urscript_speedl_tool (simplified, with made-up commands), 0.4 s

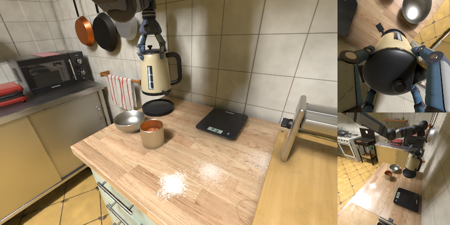R -84 120 810, 0 100 0, -68 0 73, 112, tips 0 -65 147, 60 0 147, 1 63 147, -68 0 147. Base. Camera 410, -3 48 88, 100 6 0

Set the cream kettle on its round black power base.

speedl(in_tool([0.003, -0.002, 0.025, 0.00, 0.00, 0.00]), a=5)
rq_move(90)
set_thumb([0.000, 0.000, 0.000])
set_index([0.000, 0.000, 0.000])
set_middle([0.000, 0.000, 0.000])
set_ring([0.000, 0.000, 0.000])
set_base([-0.001, 0.000, 0.000])
